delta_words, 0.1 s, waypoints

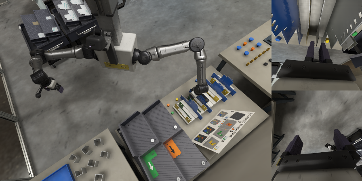R -664 934 497, 0 100 0, -98 0 20, 94. L 396 1237 547, -12 99 12, -83 -3 -56, 17. Base. Camera 1385, -7 89 44, 100 8 0

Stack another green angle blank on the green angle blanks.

R left 1 L down 10 tipaway 0 B500500500
